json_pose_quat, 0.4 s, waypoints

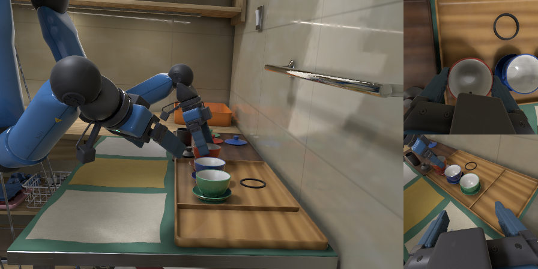R 454 -333 975, 54 61 -57, 75 -66 0, 94. L 584 43 876, 39 -10 -91, -25 -97 0, 84. Base. Camera 484 -1059 1159, 7 97 -22, 100 -6 6
{"right": {"position": [0.454, -0.333, 0.975], "rotation": [0.190, -0.808, -0.366, -0.421], "gripper": 0.094}, "left": {"position": [0.584, 0.043, 0.876], "rotation": [0.026, 0.971, -0.122, 0.205], "gripper": 0.084}, "base": [0.000, 0.000, 0.000]}

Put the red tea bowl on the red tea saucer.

{"left": {"position": [0.582, 0.044, 0.866], "gripper": 0.080}}
